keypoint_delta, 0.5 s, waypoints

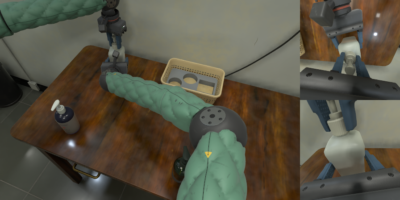R -156 653 743, 1 31 95, 100 -1 -1, 78. L -155 562 742, 0 100 0, -89 0 46, 31. Base. Camera 722, 0 79 61, 100 0 0

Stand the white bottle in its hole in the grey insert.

R503486438467501500531501501 L520440492528499484475499516 B500500500
